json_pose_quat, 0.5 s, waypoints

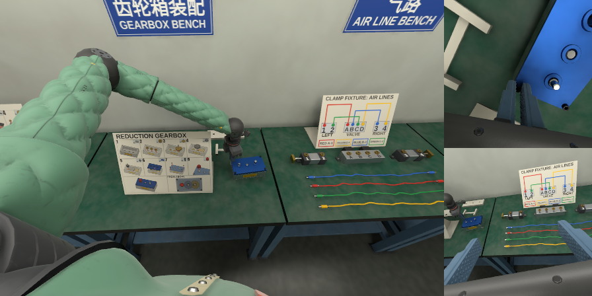R 421 -583 1372, 77 40 -50, 46 -89 1, 110. L 707 130 888, 0 0 -100, -80 -60 0, 8. Base. Head 16 47. Camera 137 19 1597, 65 19 -74, 28 -96 0
{"right": {"position": [0.421, -0.583, 1.372], "rotation": [0.115, -0.840, -0.207, -0.487], "gripper": 0.110}, "left": {"position": [0.707, 0.130, 0.888], "rotation": [0.002, 0.895, -0.446, 0.001], "gripper": 0.008}, "base": [0.000, 0.000, 0.000], "head": [0.279, 0.820]}

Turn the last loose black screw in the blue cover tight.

{"right": {"rotation": [0.115, -0.840, -0.207, -0.488]}, "left": {"position": [0.707, 0.130, 0.889], "rotation": [-0.001, 0.525, -0.851, 0.002], "gripper": 0.000}}
